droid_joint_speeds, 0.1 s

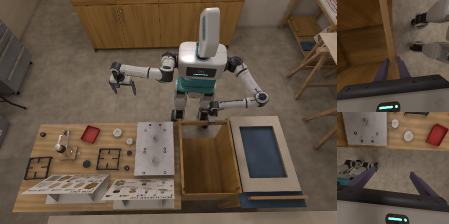R joints 121 -7 86 100 58 91 85, 306 -524 1122, 0 0 -100, 0 -100 0, 128. L joints 87 34 -102 118 81 -79 2, 362 106 864, 0 0 -100, -99 -11 0, 31. Torso joints 378. Base. Camera 1035 -123 2258, -47 -6 -88, -10 99 -2

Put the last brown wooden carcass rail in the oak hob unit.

[-0.01, -0.01, 0.01, 0.02, 0.01, -0.02, 0.00, 0.00, 0.36, 0.29, 0.19, 0.13, 0.44, -0.21, -0.23, 0.76, 0.007, 0.000, 0.000, 0.00]
